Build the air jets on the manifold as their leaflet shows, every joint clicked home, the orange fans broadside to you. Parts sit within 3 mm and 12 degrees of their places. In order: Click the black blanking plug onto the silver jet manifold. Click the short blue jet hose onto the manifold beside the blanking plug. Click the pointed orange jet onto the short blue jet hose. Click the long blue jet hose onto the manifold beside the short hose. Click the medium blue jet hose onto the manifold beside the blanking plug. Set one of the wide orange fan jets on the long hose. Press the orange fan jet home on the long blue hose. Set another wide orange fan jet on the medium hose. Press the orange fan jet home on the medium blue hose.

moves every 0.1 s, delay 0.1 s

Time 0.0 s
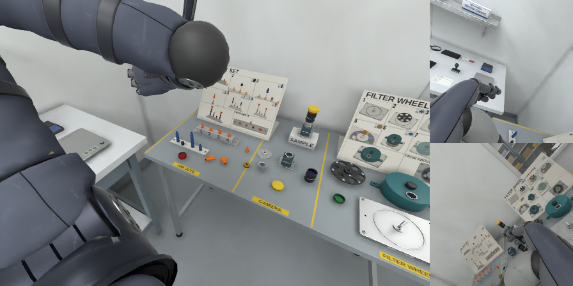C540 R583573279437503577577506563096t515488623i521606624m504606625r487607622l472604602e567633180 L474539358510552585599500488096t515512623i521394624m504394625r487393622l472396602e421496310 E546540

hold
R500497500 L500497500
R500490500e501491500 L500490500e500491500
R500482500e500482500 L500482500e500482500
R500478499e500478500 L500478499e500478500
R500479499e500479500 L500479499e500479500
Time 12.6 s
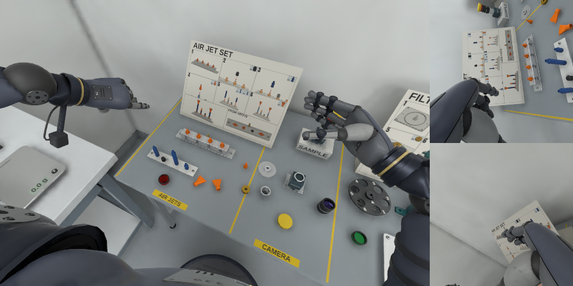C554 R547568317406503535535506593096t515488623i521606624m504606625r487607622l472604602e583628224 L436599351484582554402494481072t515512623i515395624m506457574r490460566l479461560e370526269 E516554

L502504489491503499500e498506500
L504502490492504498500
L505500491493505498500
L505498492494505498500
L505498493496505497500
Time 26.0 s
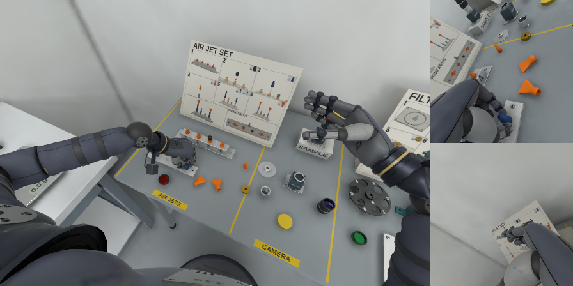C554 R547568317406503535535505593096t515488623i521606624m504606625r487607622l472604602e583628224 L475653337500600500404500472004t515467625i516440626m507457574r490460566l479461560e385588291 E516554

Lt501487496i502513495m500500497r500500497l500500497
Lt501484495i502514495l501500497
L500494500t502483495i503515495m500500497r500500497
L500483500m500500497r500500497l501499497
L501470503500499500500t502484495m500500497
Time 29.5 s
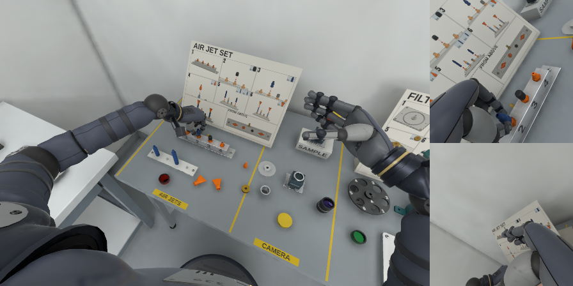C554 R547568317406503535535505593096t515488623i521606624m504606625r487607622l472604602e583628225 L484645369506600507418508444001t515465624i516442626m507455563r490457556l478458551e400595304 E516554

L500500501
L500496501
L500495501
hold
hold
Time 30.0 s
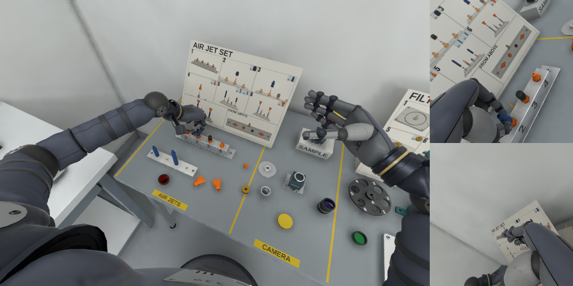C554 R547568317406503535535506593096t515488623i521606624m504606625r487607622l472604602e583627224 L484644368504600505417506444002t515465624i516442626m507455563r490457556l478458551e400594303 E516554

L500497500t501484495i503516494
Lt500499500i500500501
L500498501t500501500i500498500
L500499500t500502499i499498499
Lt499503499i499497499
Lt500506499i499492499m500500502r500501502l500501501
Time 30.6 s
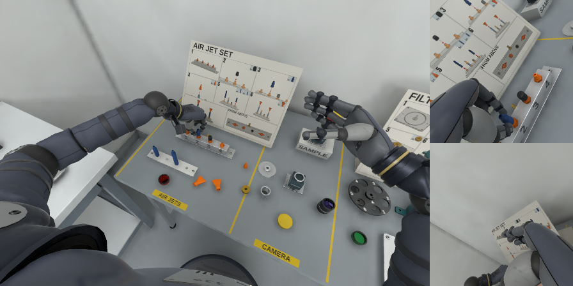C554 R547568317406503535535505593096t515488623i521606624m504606625r487607622l472604602e583627224 L484643368504600505417507444006t516469625i516440626m507455563r490457556l478458551e400594303 E516554

Lt499508500i499491500m500503504r500503503l500500503
L500500499t500505500i500494500m500501507r500501505l500501503
L501491499t500502500m500500504r500501503l501503504
L504483497m500500503r500500502l501502505
L516487489499501501500m499500502r500499504l500500503
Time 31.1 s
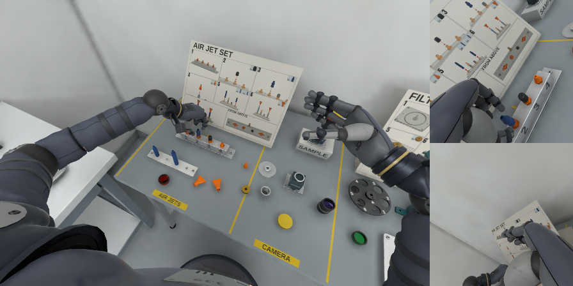C554 R547568317406503535535506593096t515488623i521606624m504606625r487607622l472604602e583628224 L485640368504600505417507444016t515475624i515431626m507457569r490459561l479461555e400593303 E516554

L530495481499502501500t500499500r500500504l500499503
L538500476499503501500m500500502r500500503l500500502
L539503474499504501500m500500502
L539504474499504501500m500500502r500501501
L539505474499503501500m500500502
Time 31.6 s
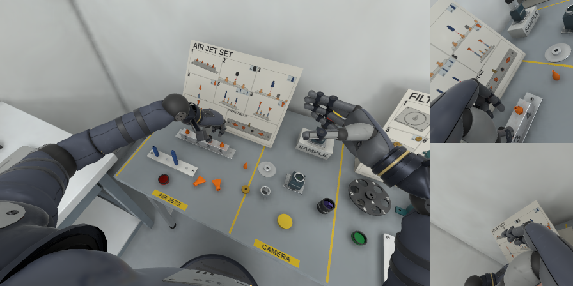C554 R547568317406503535535506593096t515488623i521606624m504606625r487607622l472604602e582628224 L502639356503600503414504448015t515475624i515431626m506457572r490459565l478461559e407597306 E516554

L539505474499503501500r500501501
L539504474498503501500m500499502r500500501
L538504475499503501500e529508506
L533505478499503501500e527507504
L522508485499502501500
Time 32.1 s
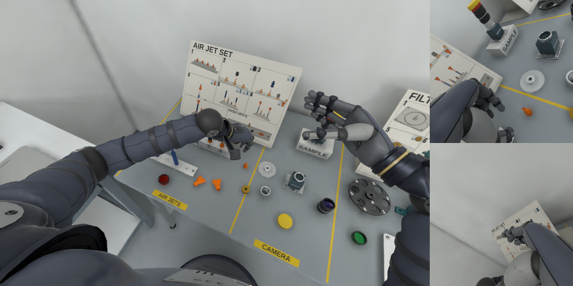C554 R547568317406503535535506593096t515488623i521606624m504606625r487607622l472604602e582628224 L523642342501600501412501453016t515474624i515431626m506457574r490460566l478461559e423604309 E516554

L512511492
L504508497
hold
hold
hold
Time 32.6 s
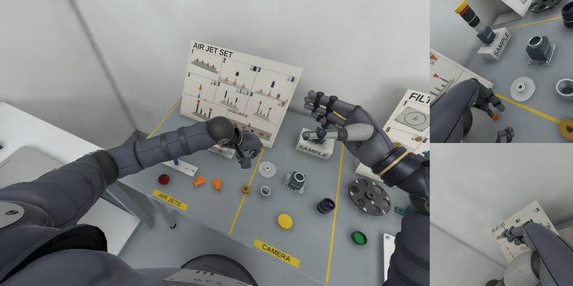C554 R547568317406503535535506593096t515488623i521606624m504606625r487607622l472604602e583628224 L528645339500600500411500454016t515474624i515431626m506456574r490460566l478461559e429607308 E516554

hold
hold
L502499509
L505499519
L507498528
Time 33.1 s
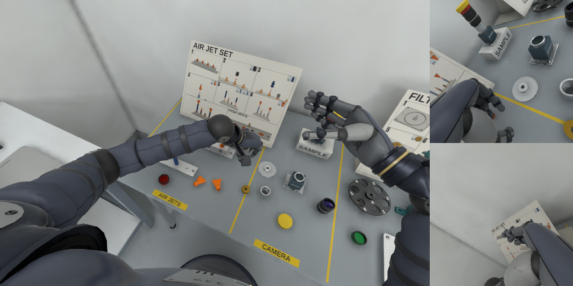C554 R547568317406503535535505593096t515488623i521606624m504606625r487607622l472604602e583628224 L529645342500600500411500454016t515474624i515431626m506456574r490460566l478461559e430607309 E516554

L508497531
L507497527
L504498518
L502499509
hold
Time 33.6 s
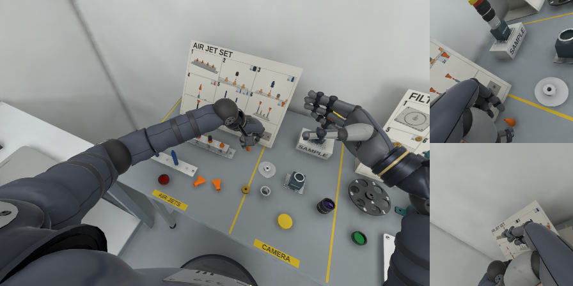C554 R547568317406503535535506593096t515488623i521606624m504606625r487607622l472604602e582628224 L532644355500600500411500454016t515474624i515431626m506456574r490460566l478461559e436603314 E516554

hold
hold
L501503506500502500500
L501504512500504500500
L501503509
hold
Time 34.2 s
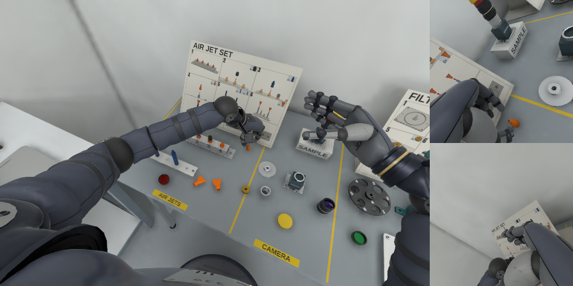C554 R547568317406503535535505593096t515488623i521606624m504606625r487607622l472604602e583628224 L532645358500600500410500457016t515474624i515431626m506456574r490460566l478461559e438602315 E516554

hold
hold
hold
L500510500
L500520500
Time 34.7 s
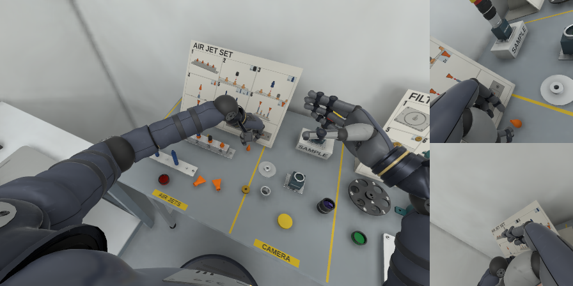C554 R547568317406503535535505593096t515488623i521606624m504606625r487607622l472604602e583628224 L533645358500600500410500457016t515474624i515431626m506456574r490460566l478461559e439602315 E516554

L500522500
L500518500
L500511499
hold
hold
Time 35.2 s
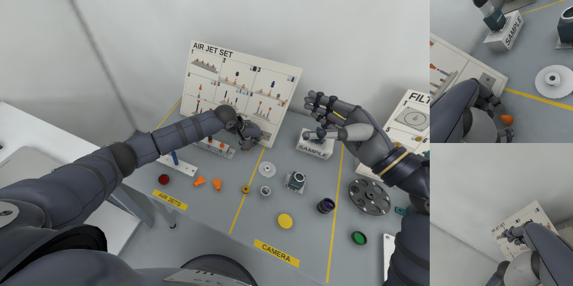C554 R547568317406503535535506593096t515488623i521606624m504606625r487607622l472604602e583628224 L533655358500600500410500457016t515474624i515431626m506456574r490460566l478461559e440605313 E516554

hold
Lt500496500i500506500
hold
Li500506500
Lt500497501i501506500
Lt500497500i501506500
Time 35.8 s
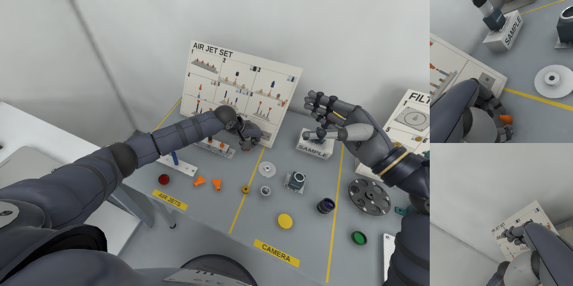C554 R547568317406503535535506593096t515488623i521606624m504606625r487607622l472604602e583628224 L533655358500600500410500457009t515471624i515437626m506456574r490460566l478461559e440605313 E516554

Lt500496500i501506500
Lt500495500i500506500
Lt500499499i500502499
Lt500494498i501507497m500500499r500500499l501500499
Lt501488496i502512495m500500497r500500497l501500497
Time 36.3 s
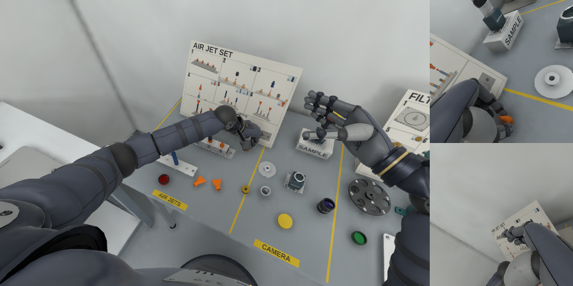C554 R547568317406503535535505593096t515488623i521606624m504606625r487607622l472604602e583628224 L533655358500600500410500457004t515468625i516443626m506456574r490460566l478461559e440605313 E516554

Lt501485496i502514495
Lm500500497r500500497
L497495500t502486496m500500497r500500497l501500498
L493486501500499500500m500500497l501500498
L482480505500498500500m500500497r500500497l500500498
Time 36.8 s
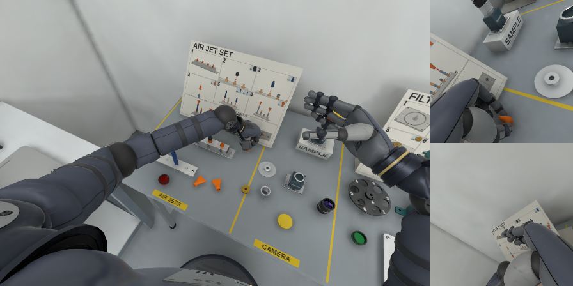C554 R547568317406503535535506593096t515488623i521606624m504606625r487607622l472604602e582628224 L532654358500600500410500457002t515467624i516444625m506456570r490460562l479461556e439605313 E516554

L466480508500497500500m500500497r500500497l500500498
L454481509500496500500
L450481510500495500500m500500497r500499497l500499498e459486497
L451481510500495500500
L452480510499496500500
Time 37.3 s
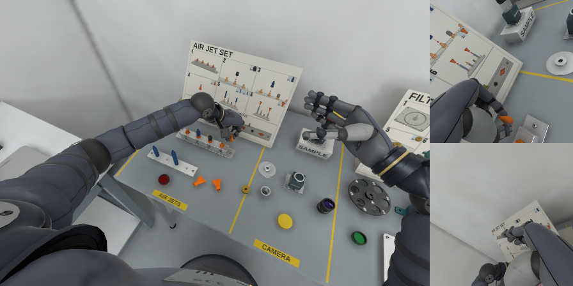C554 R547568317406503535535505593096t515488623i521606624m504606625r487607622l472604602e583628224 L513643362500600500413500451002t515467624i516444625m506456566r491460558l479460553e422600312 E516554

L452481509499496500500m500499497r499499499l500499499
L453481510500496500500
L461488509500496501500
L474499506r500498499l500499499
L487505503499499500500
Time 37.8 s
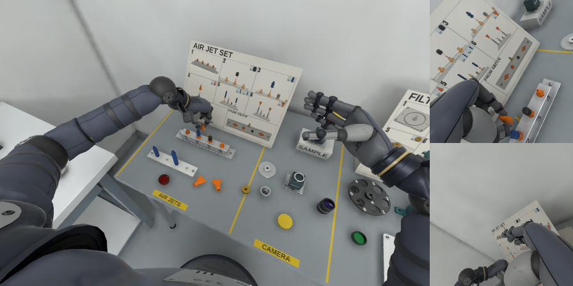C554 R547568317406503535535505593096t515488623i521606624m504606625r487607622l472604602e583628224 L488634368500600501417500444003t515467624i516444625m507455563r490459557l478459552e404592308 E516554

hold
hold
hold
hold
L500501500t503479492i504520491m500500501
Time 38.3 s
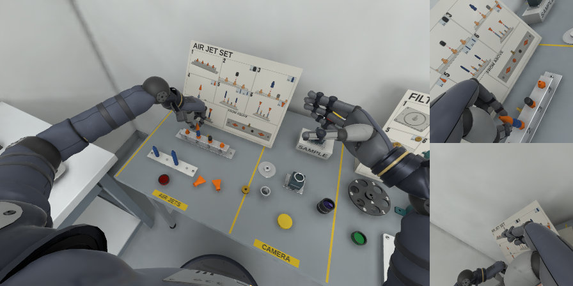C554 R547568317406503535535505593096t515488623i521606624m504606625r487607622l472604602e582628224 L484635368500600500417500444003t515467624i516444625m507455563r490457556l478458551e402591307 E516554

L501502500500500499500t504474489i505524488
L501504499t504473489i505526488
L500505499m500500499
L500507500
L499509500
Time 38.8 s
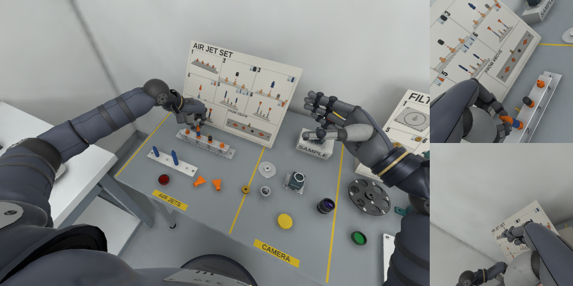C554 R547568317406503535535505593096t515488623i521606624m504606625r487607622l472604602e582628224 L485637368501600500417501444001t515466624i516445626m507455563r490457556l478458551e402592306 E516554

L499511499
L498514498
L498514499
L498512499
L499508499
